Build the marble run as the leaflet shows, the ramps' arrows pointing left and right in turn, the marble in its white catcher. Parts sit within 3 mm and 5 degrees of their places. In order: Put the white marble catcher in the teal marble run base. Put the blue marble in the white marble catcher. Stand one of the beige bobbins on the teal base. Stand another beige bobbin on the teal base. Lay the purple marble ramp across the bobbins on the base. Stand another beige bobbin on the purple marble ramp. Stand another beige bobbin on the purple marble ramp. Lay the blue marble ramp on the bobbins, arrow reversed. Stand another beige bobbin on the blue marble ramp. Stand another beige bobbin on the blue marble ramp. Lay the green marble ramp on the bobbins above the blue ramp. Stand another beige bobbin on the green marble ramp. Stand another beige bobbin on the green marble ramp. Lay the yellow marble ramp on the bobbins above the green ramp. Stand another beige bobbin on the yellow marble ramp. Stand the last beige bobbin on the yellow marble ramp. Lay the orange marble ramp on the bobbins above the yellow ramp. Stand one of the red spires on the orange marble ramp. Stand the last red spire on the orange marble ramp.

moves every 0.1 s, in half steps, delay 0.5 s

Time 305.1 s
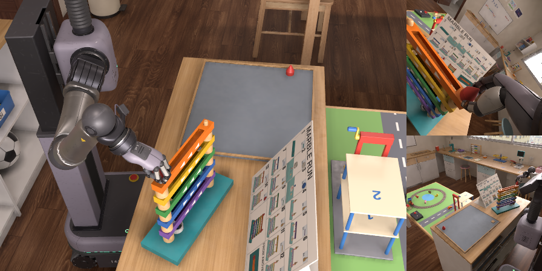C545 R465712425505600506594497466022t515524604i518561606m503556605r491534556e401725457

R502502500
R502504502
R500506502
R500508502
R500510502
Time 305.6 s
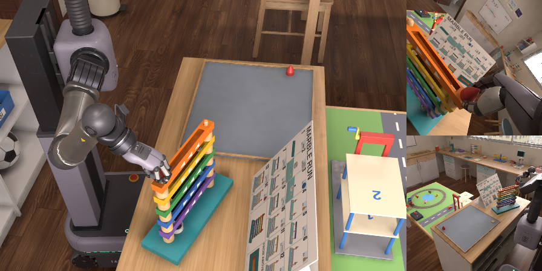C545 R465712425505600506594497466022t514524604i518561606m504556606r491534556e401725457

R502510502e490502500
R500508502
R500506502
hold
Rm499498499
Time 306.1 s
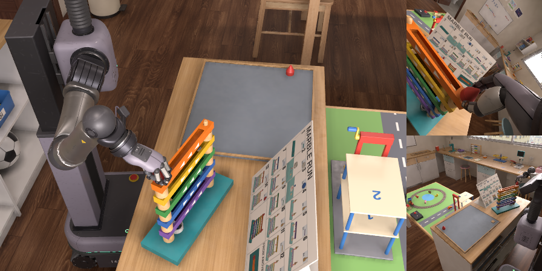C545 R465713425505600506594497466022t514524604i518561606m504556606r491534556e401726457

Rm499496499
Rm499495498
Rt502514496i499487497m500495498
Rt501507498i500494499m500498499
Rt499500500i500501500m501501501
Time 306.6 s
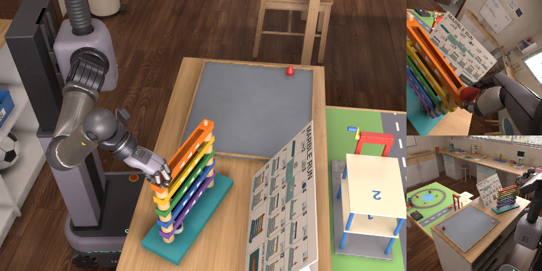C545 R465715425505600506594497466022t514524604i518561606m504556606r491534556e399726457

R501498504t500499500i500502500m500503501
Rt500497500i500503500m500504501
R502498502t500496500i500503500m500505500
Rt499490500i500507500m500511500
Rt499485500i501511499m501519499
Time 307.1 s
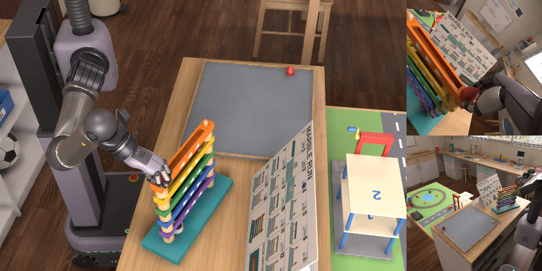C545 R465715425505600506594497466022t515524604i518561606m503554605r491534556e399726457

Rt499488500i501507499m502513500
Rt499493500m502506500
Rt499497500i501500500
Ri501499500m501499500
hold
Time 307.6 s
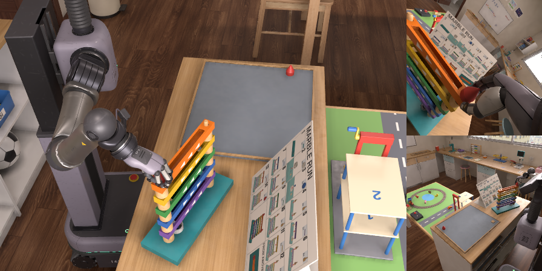C545 R465715425505600506594497466037t514516605i518568606m503564606r491534556e399726457

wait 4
R499488504
R499470504
R501446504
R505422507
R523420524
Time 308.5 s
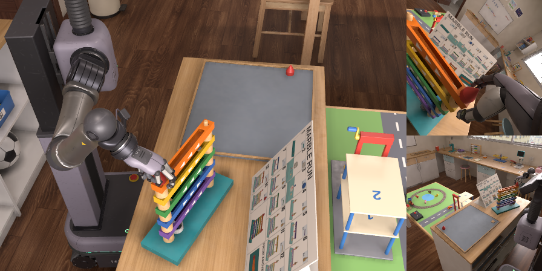C545 R465715425505600506594497466054t513506605i520573605m505573605r491534556e399726457

R546434552498498500500
R574462581
R595488600498496502500
R610506613498496502500
R613514619498496502500
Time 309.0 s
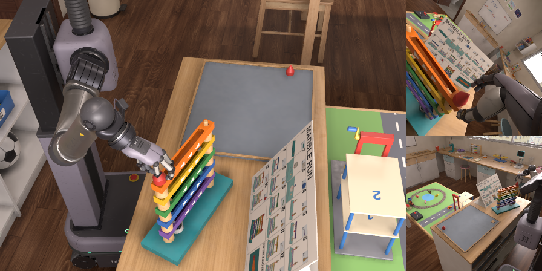C545 R466703426505600506594497466054t513506605i520573605m505573605r491534556e404718457

R614520622
R613524619498496502500
R611532619
R611538617
R609548615500496500500
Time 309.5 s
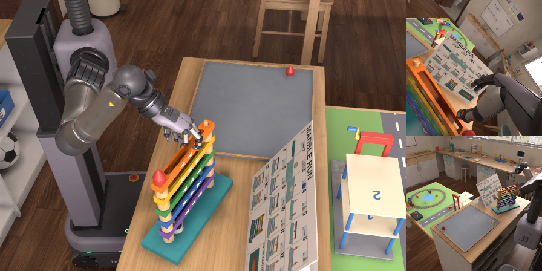C545 R486700446504600504595498468054t513506605i520573605m505573605r491534556e411710458

R608554612498496500500e572476532
R604562610498496500500
R602568609
R600574607498498500500
R599580605498498500500
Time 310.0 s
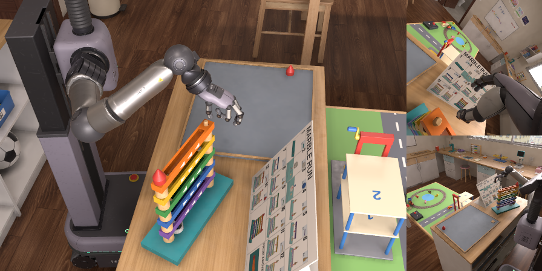C545 R510707471502600503595499470054t513506605i520573605m505573605r491534556e423702462

R595584600498496500500
R594588598
R592590598498496500500e588522581
R594592598e587532591
R590590595498498500500e583540600
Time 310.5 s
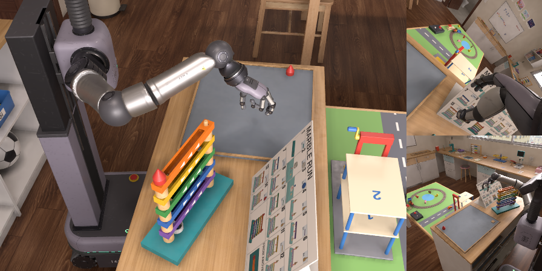C545 R532722495501600502596499472054t513506605i520573605m505573605r491534556e441698473

R587586591498498500500
R575578579498498500500
R561570564498498500500
R542558543
R523548524
